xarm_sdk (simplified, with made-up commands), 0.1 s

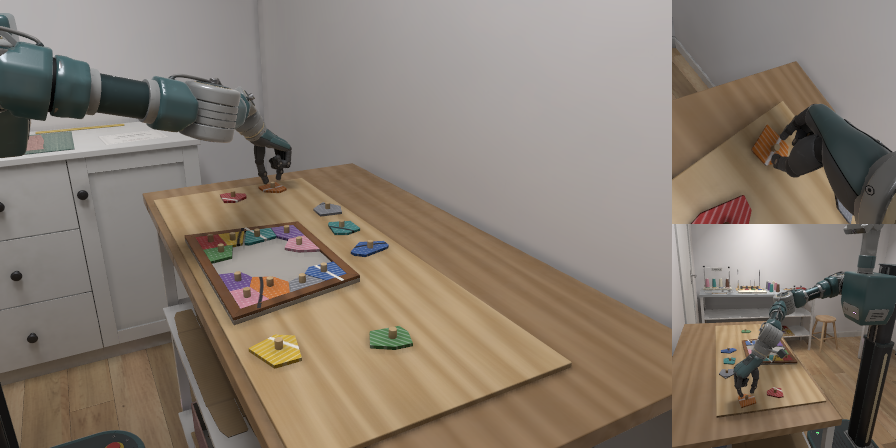R 614 219 45, 0 -1 -100, 94 35 0, 14, tips 15 26 125, 15 68 126, 7 43 74, -10 40 66, -22 39 59. Base. Camera 169 -1063 460, 41 83 -38, 90 -44 -1
arm.set_servo_cartesian([613.6, 219.3, 44.9, 180.0, 0.5, 110.3])
arm.set_gripper_position(125)
arm.move_thumb(15.0, 26.3, 124.6)
arm.move_index(15.4, 67.5, 125.7)
arm.move_middle(6.7, 43.3, 73.9)
arm.move_ring(-9.8, 40.0, 66.1)
arm.move_little(-21.7, 39.3, 59.1)
base.move(0.0, 0.0, 0.0)

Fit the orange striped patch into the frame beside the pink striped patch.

arm.set_servo_cartesian([614.1, 219.2, 34.2, 180.0, 0.5, 110.3])
arm.set_gripper_position(62)
arm.move_thumb(14.9, 31.2, 124.7)
arm.move_index(15.4, 61.6, 125.8)
arm.move_middle(6.7, 43.3, 73.8)
arm.move_ring(-9.8, 39.9, 66.0)
arm.move_little(-21.4, 39.7, 58.7)
